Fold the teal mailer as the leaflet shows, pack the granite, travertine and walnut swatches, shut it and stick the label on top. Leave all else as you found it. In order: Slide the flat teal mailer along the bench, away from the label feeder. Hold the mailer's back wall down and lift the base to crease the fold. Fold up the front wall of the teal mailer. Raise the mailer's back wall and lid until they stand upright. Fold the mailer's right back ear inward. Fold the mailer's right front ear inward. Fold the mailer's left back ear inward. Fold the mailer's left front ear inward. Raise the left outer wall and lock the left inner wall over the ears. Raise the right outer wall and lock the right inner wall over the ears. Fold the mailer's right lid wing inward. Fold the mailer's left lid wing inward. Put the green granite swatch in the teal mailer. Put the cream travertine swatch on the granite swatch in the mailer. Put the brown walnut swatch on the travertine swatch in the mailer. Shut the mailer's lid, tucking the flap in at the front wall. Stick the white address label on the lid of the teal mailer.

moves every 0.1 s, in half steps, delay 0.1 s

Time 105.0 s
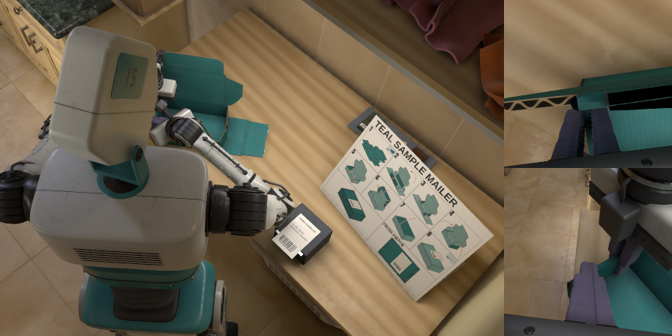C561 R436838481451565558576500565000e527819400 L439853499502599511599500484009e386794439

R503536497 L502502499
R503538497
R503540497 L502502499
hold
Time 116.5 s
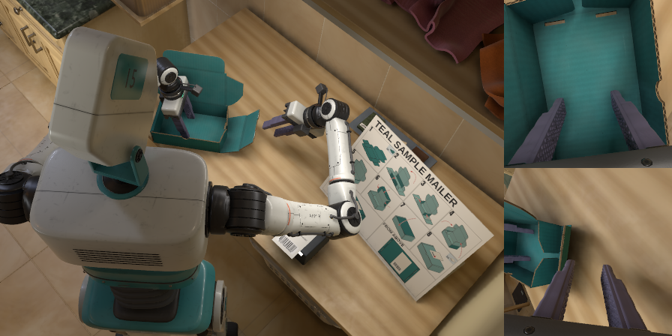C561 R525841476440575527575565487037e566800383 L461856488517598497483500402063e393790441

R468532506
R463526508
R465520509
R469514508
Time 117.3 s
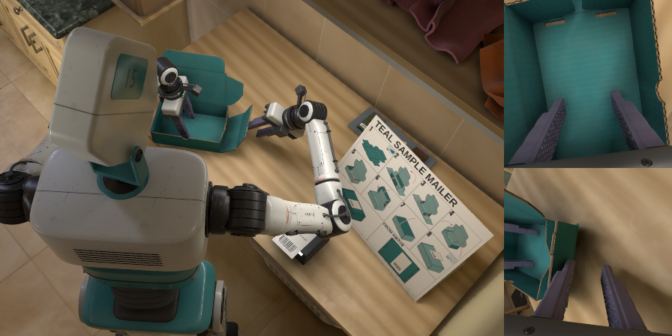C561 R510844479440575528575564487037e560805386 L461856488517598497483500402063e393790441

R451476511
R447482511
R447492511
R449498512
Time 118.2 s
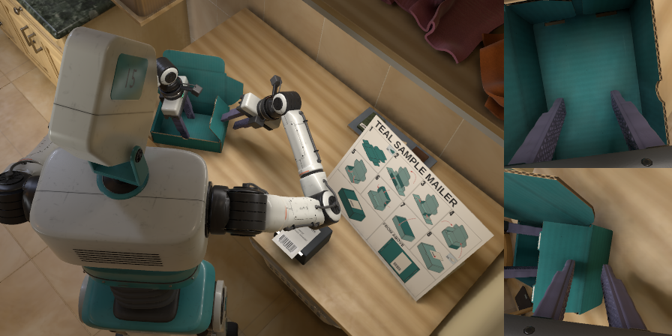C561 R494839481441575528576564487037e555807393 L461856488517598497483500402063e393790441

R473520508499500498500
R473522508498500492500
R480518510496500489500
R485516513493498479500
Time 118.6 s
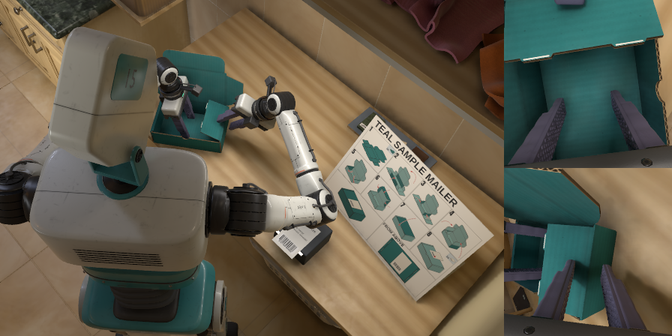C561 R490842483443578527578562487037e552808397 L461856488517598497483500402063e393790441

R493512517492498469500 L500518500500498500500
R498510520490498463500
R502512518490500463500
R504516518490500463500
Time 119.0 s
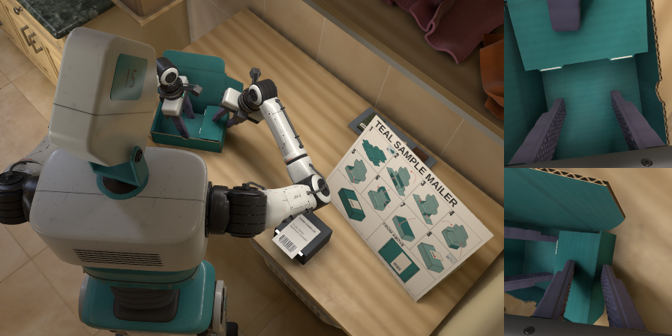C561 R488843486461590521590542485038e546804409 L461856488517599497483500401063e393790441

R504518518489500466500
R504520518490500468500
R504526518490500468500
R505530515492498469500
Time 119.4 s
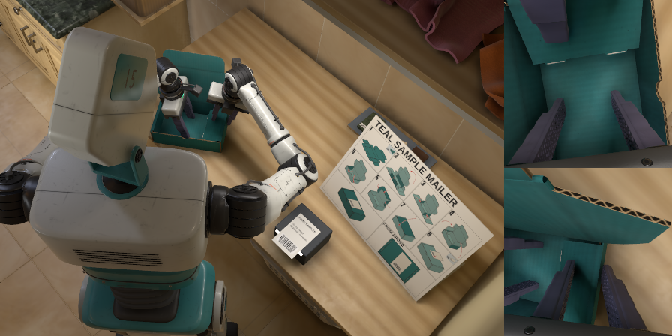C561 R488846488482597515597520484038e540801418 L461856488517599497483500401063e393790441

R504528513493500471500
R503518510495500483500
R501508504498500494500
hold
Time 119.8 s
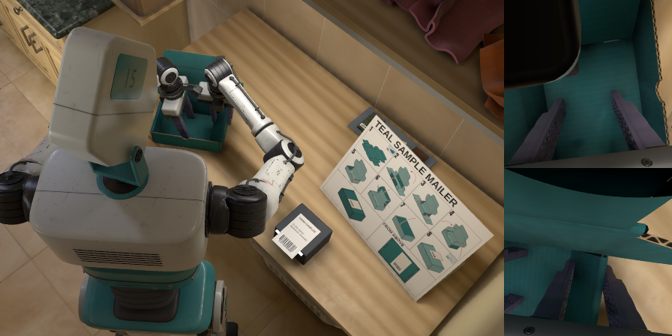C561 R488850491501600510599500484038e531797425 L461856488517599497483500401063e393790441

hold
R506510500500500500493
R513516500
R515516500
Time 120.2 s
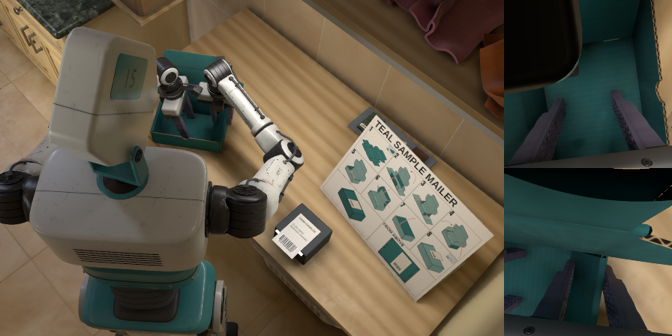C561 R489851491502599511599500483038e532798424 L461856488517599497483500401063e393790441

R513508500500500500493
R508502499
R510502499497500499493
R510500499
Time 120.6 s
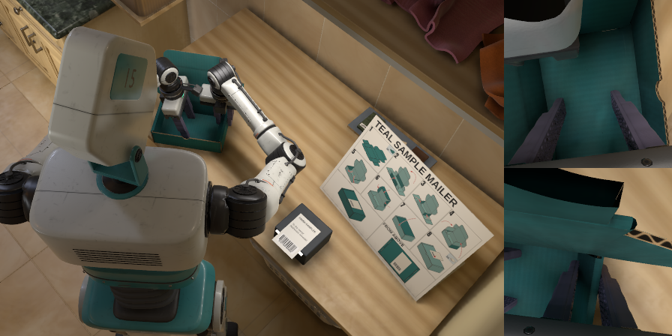C561 R490852491500599511599501484025e533798423 L462856488517598497483500401063e393790441

R508498499499500496500
R506496500499500496493
R506494500
hold
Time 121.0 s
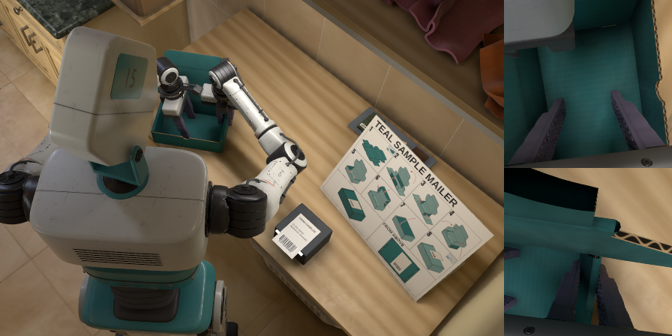C561 R491852490500599510599502483019e534798423 L462856488517598497483500401063e393790441

R503496501499498496493
hold
R499498503499500498494
hold
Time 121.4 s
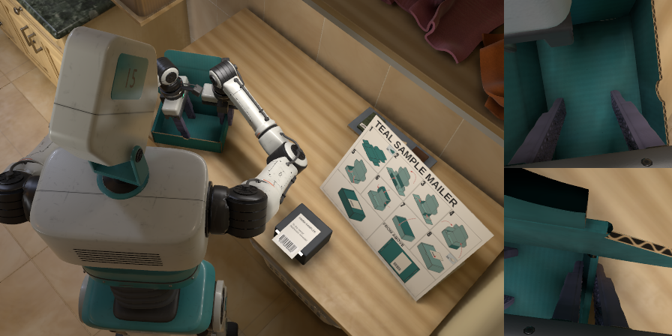C561 R492852490501599510599501483013e534798423 L462856488517598497483500401063e393790441

hold
R497498503500498500496
R497498503500498500494
R496496501500500500495 L497518499500500500500
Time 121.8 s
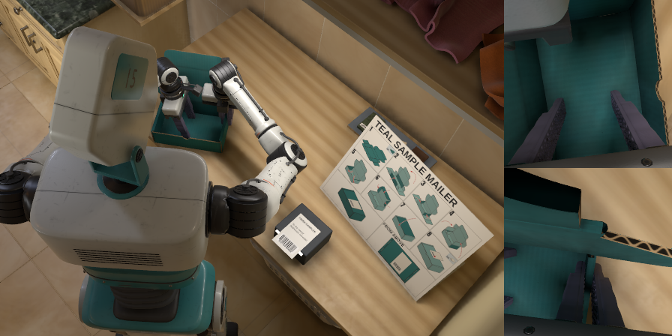C561 R492852490502599510599500483009e534798423 L462856488517598497483500401063e393790441

R494494502
R494492502
R494490502
R494490502
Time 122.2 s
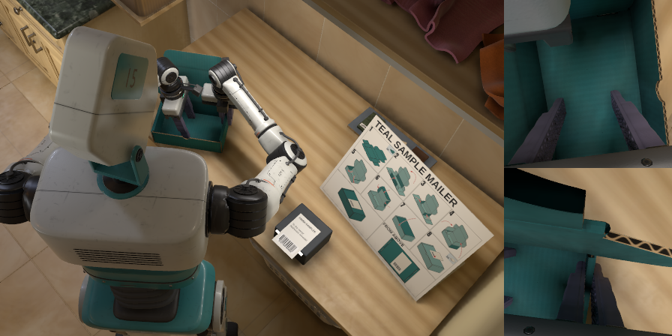C561 R492851490502599510599499483008e533798424 L462856488517598497483500401063e393790441

R494490502
R494494502
R494498502
hold
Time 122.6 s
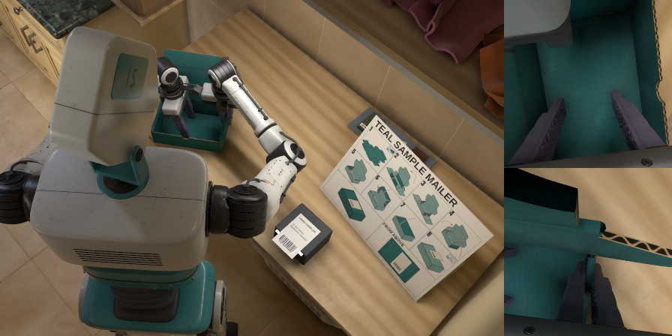C561 R492851490502599510599499483008e533798424 L462856488517598497483500401063e393790441

hold
hold
R494500502501500502506 L499502498501496497497
R494504502 L503486497502492493500
R496504501 L514474491503486484497
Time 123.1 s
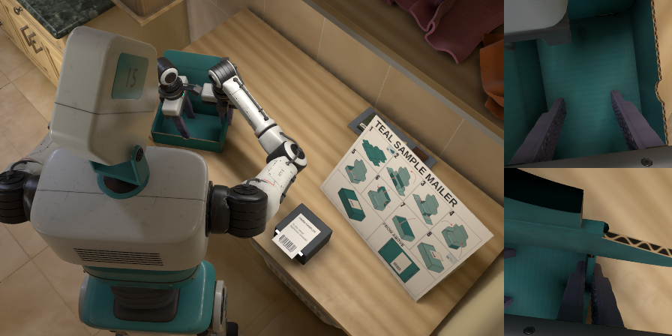C561 R492852490502599510599500483008e533798424 L462855488518598498485501401063e392790441

L520468490504480478500
L521472487503476476500
L523472486503476476497
L523472486503476476500
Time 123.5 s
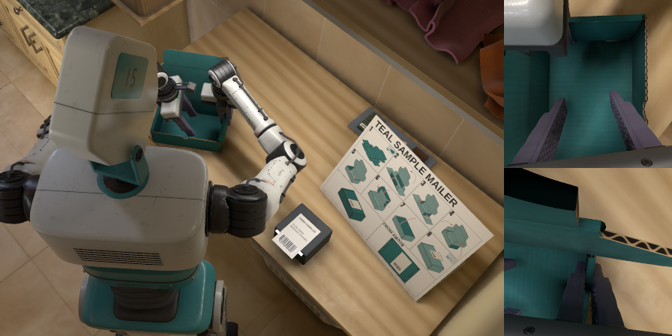C561 R491852491502599510599500483009e533798424 L467848485535593506503506400057e383796437

L523472486503476476497e464524480
L529474485503476476500
L536476480505476475497
L542476474504478474500
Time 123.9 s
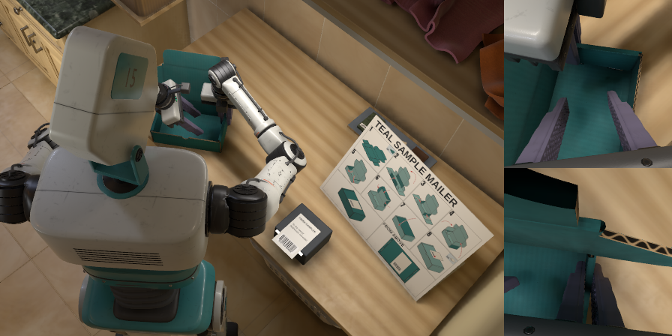C561 R491852491502599510599500483009e533798424 L472843482548587515520506402051e378800434

L546476473503478476497
L548478474503476476500
L550478472505476475497
L548478472505476475500
